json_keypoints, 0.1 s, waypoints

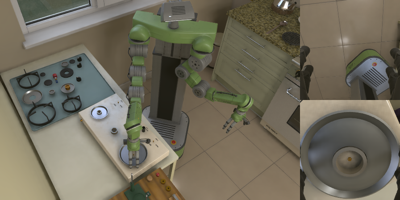R 685 -62 885, 1 0 -100, 95 30 1, 126, tips 19 -82 141, 18 82 142, -18 83 141, -18 -83 141. L 228 516 750, 0 0 -100, 66 -75 0, 126, tips 18 74 147, 18 -74 147, -18 -74 147, -18 74 147. Base. Camera 1433 174 2235, -65 -14 -75, -24 97 3
{"right": {"points": [683.3, -61.8, 1004.7, 614.9, -83.7, 884.0, 754.3, -40.0, 885.5], "thumb": [19.0, -82.4, 141.1], "index": [18.4, 82.0, 141.6], "middle": [-18.4, 82.9, 140.7], "ring": [-18.4, -83.2, 140.6]}, "left": {"points": [228.6, 515.6, 869.7, 276.6, 461.2, 749.4, 179.5, 570.3, 750.0], "thumb": [18.4, 74.0, 146.6], "index": [18.4, -74.1, 146.5], "middle": [-18.4, -74.1, 146.5], "ring": [-18.4, 74.1, 146.5]}, "base": [0.0, 0.0, 0.000]}

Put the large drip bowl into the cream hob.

{"right": {"points": [683.0, -61.6, 995.9, 614.6, -83.5, 875.1, 753.9, -39.7, 876.6], "thumb": [16.7, -57.5, 149.1], "index": [20.4, 42.8, 150.8], "middle": [-16.4, 44.7, 149.8], "ring": [-16.4, -41.3, 150.6]}, "left": {"points": [228.0, 515.0, 869.5, 275.9, 460.6, 749.1, 180.1, 570.9, 749.8]}}
